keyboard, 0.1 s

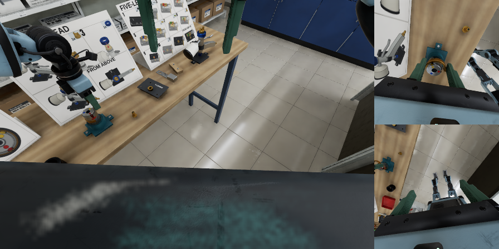R 5 135 252, 0 100 0, 100 0 -4, 110. L -341 412 375, -1 100 0, 75 1 -66, 49. Base. Camera 528, 0 83 56, 100 0 0

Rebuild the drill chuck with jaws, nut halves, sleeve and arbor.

L> f11 x10
